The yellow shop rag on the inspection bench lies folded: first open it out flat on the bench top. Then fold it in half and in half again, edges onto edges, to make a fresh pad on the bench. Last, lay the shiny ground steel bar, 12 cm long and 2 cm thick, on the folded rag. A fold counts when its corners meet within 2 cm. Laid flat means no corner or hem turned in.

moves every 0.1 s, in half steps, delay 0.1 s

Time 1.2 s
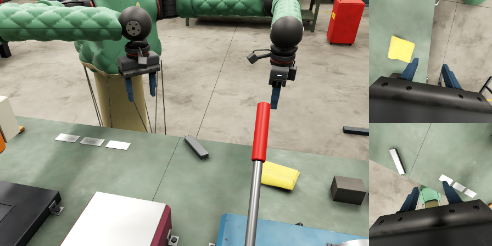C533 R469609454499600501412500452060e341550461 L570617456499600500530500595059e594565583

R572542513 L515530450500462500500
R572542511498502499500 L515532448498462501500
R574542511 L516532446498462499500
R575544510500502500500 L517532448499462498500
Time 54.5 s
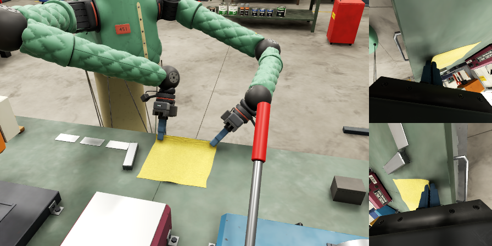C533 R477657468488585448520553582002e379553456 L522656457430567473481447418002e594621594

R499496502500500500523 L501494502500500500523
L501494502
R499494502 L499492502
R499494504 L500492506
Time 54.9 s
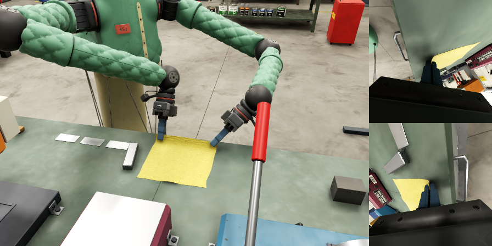C533 R477657468488585448520553582014e378552456 L522656457430566473481447418018e594621594

R503484518506500500500 L502484514506500498500
R506460529518500497500 L505458524517502495500
R505440524528500494500 L502440522527502492500
R498438509533500493500 L499438511533500491500
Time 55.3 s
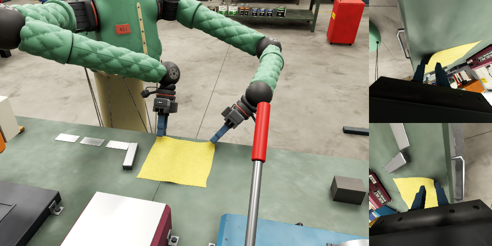C533 R478651471489589456521546587025e374550457 L523650460432570480479455413025e595614592

R491446490535500490500e440502502 L494448493533500491500
R488452470537500490500 L492454479532500489500
R478462450533500493500 L490468472524500483500
R466476429528500494500 L491480467513498473500
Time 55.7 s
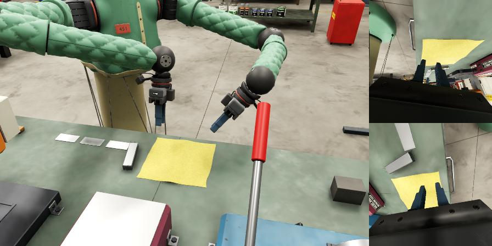C533 R477641469494597477523524594025e362550457 L522640459437577495477475406025e593604583

R460484416523500494500 L490490465505496465500
R457486412523500494500e447528504 L489492461501496465500
R467488432518500497500 L491494459501496465500
R486492471 L493494460502496464500
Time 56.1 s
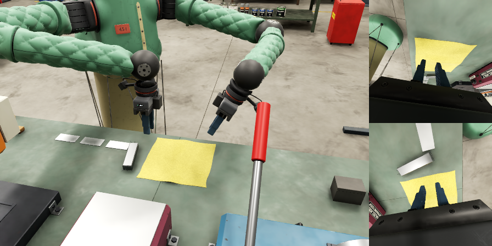C533 R468638451499600497523503597025e345555459 L520638451456590499475486404025e587593571

R499496498500500500500 L494494462502496464500
L493494460502498464500
L491494461501498465500
R501498502 L489492461501496465500
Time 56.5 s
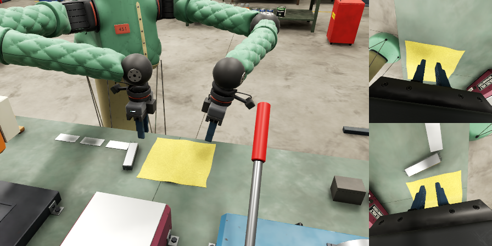C533 R466637447500600500523500597025e343555460 L518638441481598500475495403025e577582559

L492492471501496473500
L496494487
hold
L504496505500500500500
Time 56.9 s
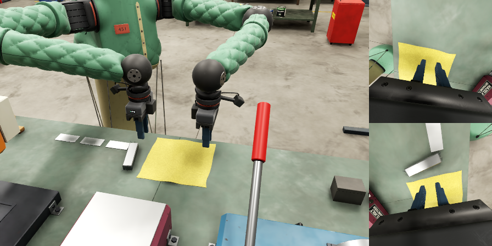C533 R466637447500600500523500597025e343555459 L516637434500600500476500403025e569575551

hold
hold
R512528505500500500535 L496528509500498500535
R527558507 L497560518
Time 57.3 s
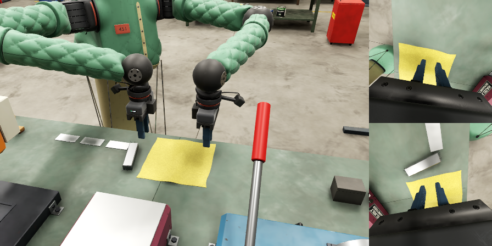C533 R467637447500600500523500597025e344556459 L516637435500600500477500403025e569576551

R533570505 L501574518498498501500
R528566505e546534487 L500570516498498501500
R514556506e533530491 L497556511
R502544506e523526494 L498542507
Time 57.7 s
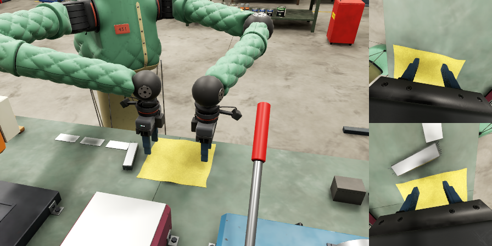C533 R473653447499600500523500597060e352562457 L516653438500600500478500402060e570584552

R497530503 L497526503
R499516502 L499514502
R503504503 L501506504
hold
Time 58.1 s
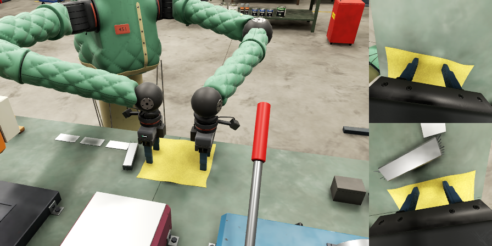C533 R472659447500600500523500597060e352564456 L515659438500600500478500402060e570586552

hold
hold
hold
hold
L501504502502500499500
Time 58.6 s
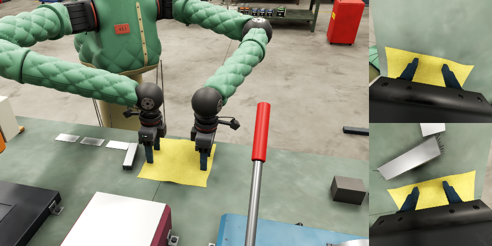C533 R473659447500600500523500597060e353564456 L515659438500600500478500402060e570587552

hold
L501504504
hold
hold
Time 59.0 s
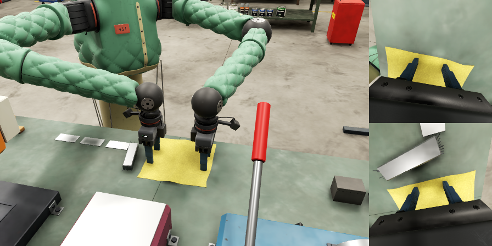C533 R473659447500600500523500597060e353565456 L515659438500600500478500402060e570587552

R499500502500500500490 L501504504502500499490
R499500502500500500490 L501504504502500499490
R501500502500500500490 L501504504500500500490
R501500504500500500490 L501504504500500500490
R501500504500500500490 L501504504502498499490
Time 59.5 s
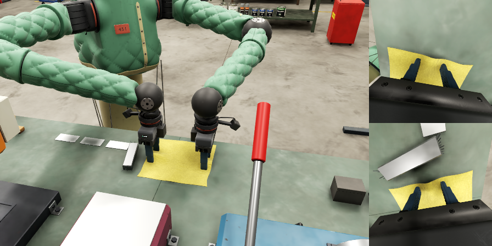C533 R473659447500600500523500597050e352565456 L515659438500600500478500402042e570587552

R499500504500500500490 L501504504502498499490
R499500502500500500490 L499504504500500500490
R501500502500500500490 L499504504500500500490
R501500504500500500490 L501504504502500499490
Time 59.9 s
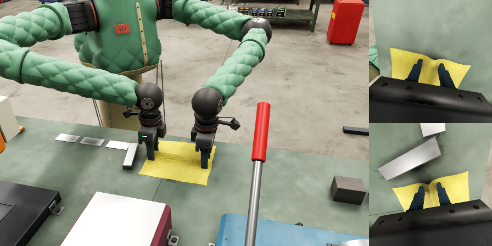C533 R473659447500600500523500597030e352565456 L515659438500600500479500402031e570587552

R499500504500500500490 L501504504502500499490
R499500504500500500490 L499504504500500500490
R501500504500500500492 L499504504500500500490
R501500504501500502495 L502504506500500500494
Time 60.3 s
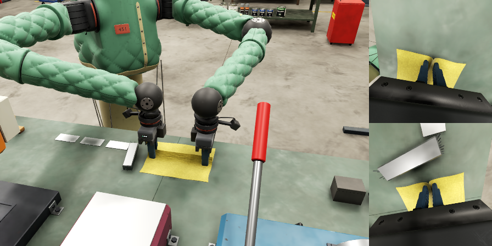C533 R473659447500600500523500597006e352565456 L515659438500600500479500402011e569587552

L501504504500500500494
R499500504500500500500
L499504504
hold
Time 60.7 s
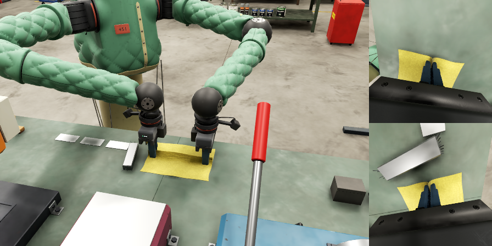C533 R473659447500600500523500597003e352565456 L516659438500600500479500402003e570587552

hold
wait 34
R498466492 L498470492502502499500
R495432483 L498436480500504500500
R493414475 L494416472498504501500
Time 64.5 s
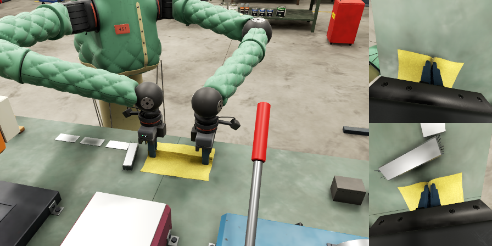C533 R472657446500600500523500597003e352564456 L516657437501600501478501402003e569586551

R492418473e503472503 L496416470
R493426460 L493426460500502500500
R491440453 L490440451
R489450447 L491452444
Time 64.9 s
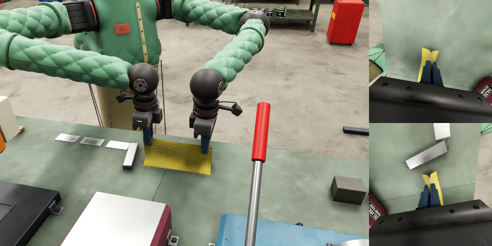C533 R471640439500600500523500597003e348557458 L514640429500600500476500403003e563577546

R492458450498500501500 L490458449498500501500
R499486488488500503500 L499484488488500503500
R509516531477500506500 L509514531476500505500
R517534560473500508500 L521534559472500506500
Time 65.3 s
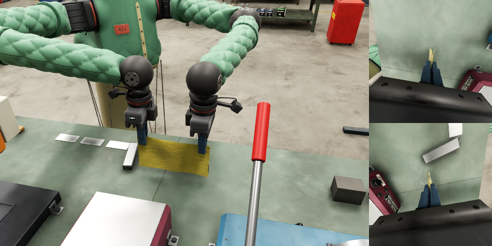C533 R469633430499600497523503597003e348554459 L512633419499600498476498403003e557574542

R516542566471500506500 L516542566471500508500
R511548561469500507500e548500493 L511548561469500509500
R510550557467500507500 L510552559467500507500
R512550557467500507500 L512550559467500507500
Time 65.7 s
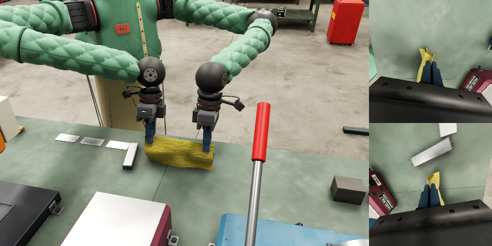C533 R472642443494597475523525594003e354552458 L516642432494597476477475406003e576582558

R512550559467500507500 L512550559467500509500
R512546559467500507500 L512548559467500509500
R514544556469500509500 L512544559467500509500
R510524537481500505500 L508524537479502506500
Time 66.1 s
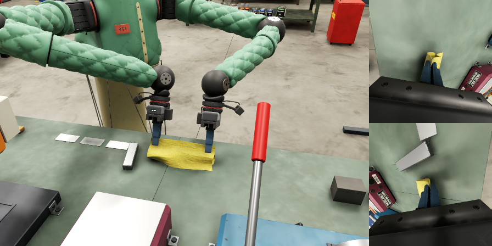C533 R475653454488587452521550584003e369553456 L518654444489587452479451415003e591593578

R502506514
L496498499
L496498501
hold
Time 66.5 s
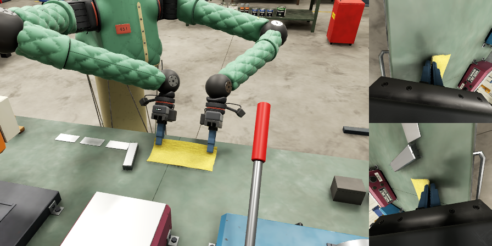C533 R476657459486582445519557580003e376554456 L520657449486582445480443420003e595598585

hold
L498496499500500500500e492500486
R496498499 L495496497e492500486
R496498499
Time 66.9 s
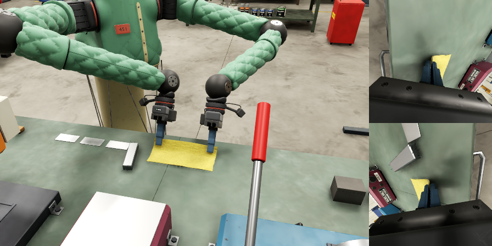C533 R476657459486582445519557580003e376554456 L520657449486582445480443420003e595598585

L498500501
hold
hold
R499494502498500501540 L501494502500500500527
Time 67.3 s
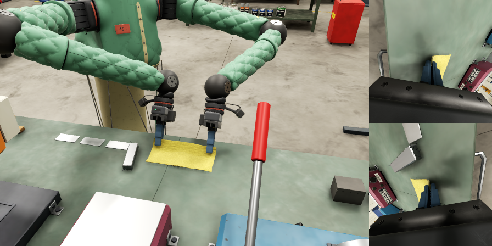C533 R476657458486582445519557580003e375554456 L519657448486582445480443420003e595597584

R499492502498500501540 L501492504
R500492506500500500540 L500490506
R501488512500500500533e513498501 L501488510
R503474532e515488502 L502474531
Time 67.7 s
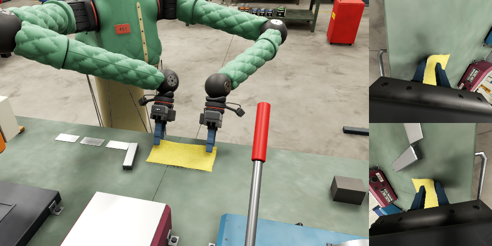C533 R476655458486582444519558579034e375554456 L519656448486582445480443420030e595597584

R505460548502496501500e516484504 L504454545500502500500
R501456533505486503500e497482505 L499456535503512495500
R491472513508474506500 L490470515506526490500
R481486493511468509500 L479482500507532488500
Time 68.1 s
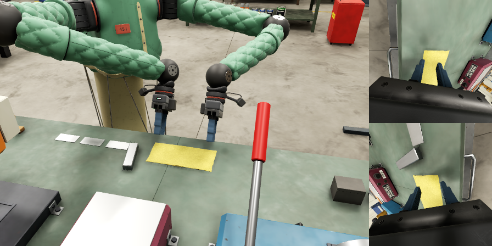C533 R476648465488582445515557581050e375549457 L520649455485583446476444421030e598592589

R477490486513466509500 L477486492509534487500
R475490486513466509500 L477488492509534487500
R478488487510466507500 L478488494509532487500e479484460
R478486489510464507500 L478484496507532488500e476484457
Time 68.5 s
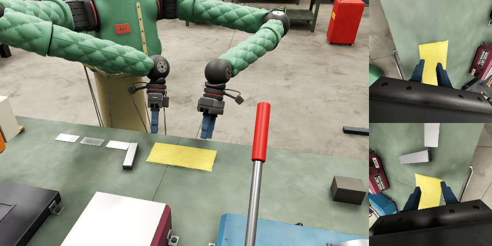C533 R472646463496587450490549586050e364546458 L516646454481587455452452427030e596588584

R479486491511466509500 L480484495507532488500e476484459
R478486489511466509500e460500507 L480488495507534488500
R478488487511466509500e460498507 L480486495509534487500
R478486487511466509500e462498506 L479484493509534487500
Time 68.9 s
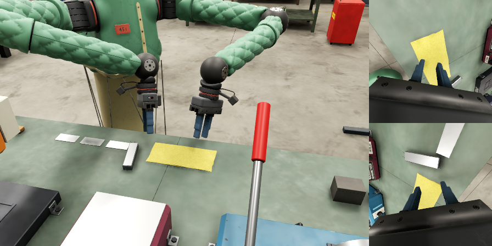C533 R467644460503591458461540583050e350544461 L511644452480592466428463441030e590581575

R476488490510466507500e465502508 L482488495507532488500
R479486491510466507500 L482486495507532488500
R479486491511468509500 L482486497507532488500
R479486491511468509500 L480486495507532488500
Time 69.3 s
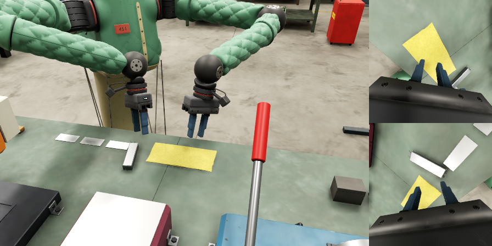C533 R462642457507594466441531575050e342543463 L507642450481595476414472457030e586578570

R476486490511466509500 L482486495509534487500
R476488490510466507500 L482486495509532487500
R476488490511466509500 L484484494507532488500
R476486490511466509500 L484484494507534488500
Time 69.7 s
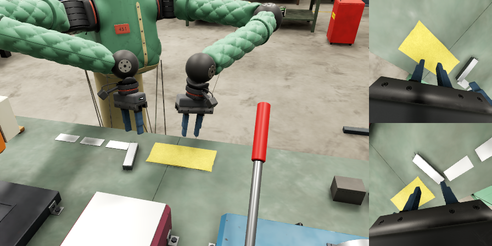C533 R457640454508597476422521560050e333544465 L503639449486598486404483478030e580575562

R478486489511466509500e488502503 L484484494507534488500
R477486492511466509500e490502503 L484486494507532488500
R477486492511464509500e490506501 L482484495509532487500
R476486490510466507500e494510500 L484486494509532487500
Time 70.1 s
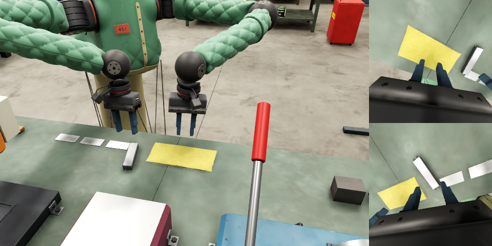C533 R451637452506599488407510536050e327544467 L498636446493600495400494506030e571570554

R474486489511466509500e496508499 L484486494507532488500
R475486490511466509500e499508498 L491490498504518493500
R479486491511468509500
R489492497505482505500
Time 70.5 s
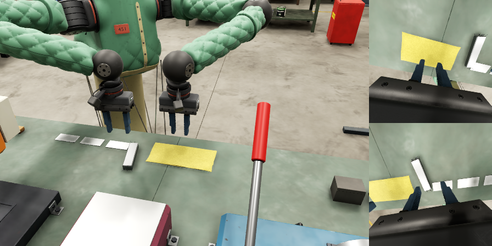C533 R446635449502600496401503514050e324545468 L495634445500600500403500523030e567568550

R496496501502494501500
hold
R499496502
hold
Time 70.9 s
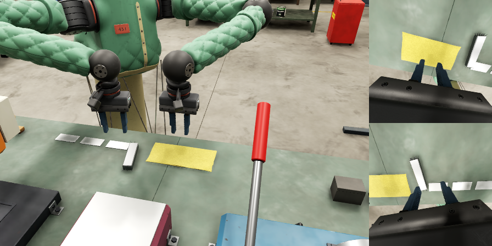C533 R444634448500600500400500505050e323545468 L496634445500600500403500523030e567568550

hold
R503496503 L503498503
R505496505 L504498505
hold
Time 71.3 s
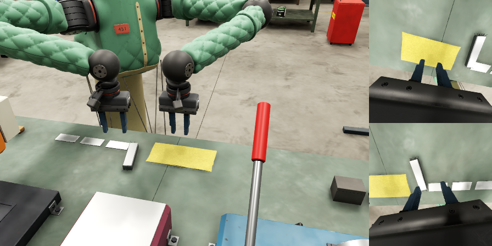C533 R444634448500600500400500505050e323545468 L496634445500600500403500523030e567568550

L501496504
L501496504
hold
L502512506498502501540
L502546508498502501540
